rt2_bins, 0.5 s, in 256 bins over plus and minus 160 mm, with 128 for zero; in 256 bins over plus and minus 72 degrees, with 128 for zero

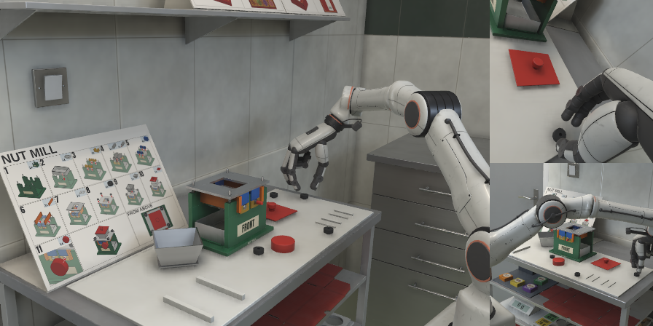R 728 -245 57, 1 1 -100, 64 77 1, 31, tips 21 40 176, 33 92 178, 9 93 177, -14 57 94, -30 55 85. Base. Camera -190 907 530, 69 -67 -27, -69 -72 2

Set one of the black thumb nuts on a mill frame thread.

0 129 127 127 128 128 129 196 128 128 128 128 128 128 128 128 128 128 128 128 128 128 128 128 128 128
